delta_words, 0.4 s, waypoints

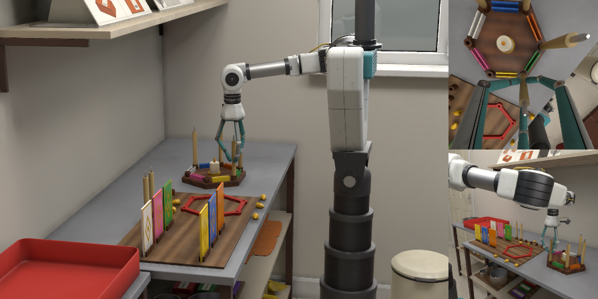R 27 695 2385, 2 100 1, 98 -1 -20, 11, tips 0 -12 199, 11 5 200, -10 6 199. Base. Camera 793, 0 27 96, 100 1 0

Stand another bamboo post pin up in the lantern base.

R up 2 open 4t500497499i501500500m499500500 B500500500
